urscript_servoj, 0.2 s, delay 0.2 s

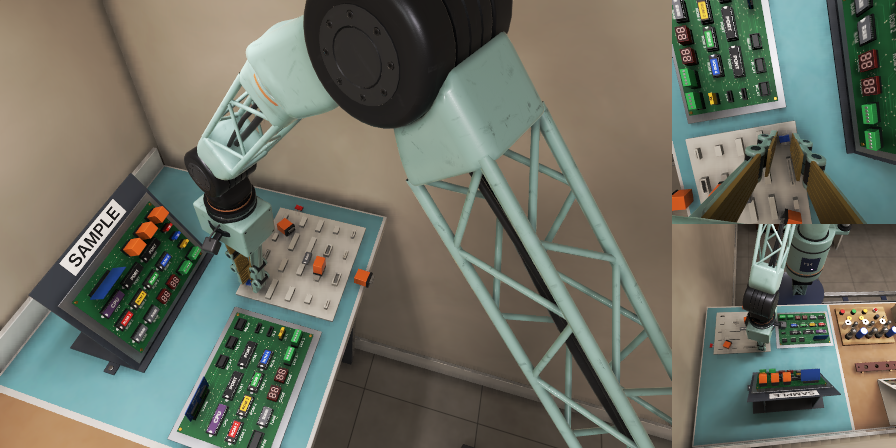R joints 24 41 101 -1 37 -96, 746 -321 37, 0 -1 -100, 96 -29 1, 27. Torso joints 28. Camera 388 162 907, 20 -60 -77, -95 -31 -1
servoj([0.4184, 0.7101, 1.7712, -0.0141, 0.6517, -1.6808])
rq_move(216)
set_torso([0.028])

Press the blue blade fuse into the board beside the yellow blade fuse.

servoj([0.4061, 0.6861, 1.7761, -0.0570, 0.6567, -1.5182])
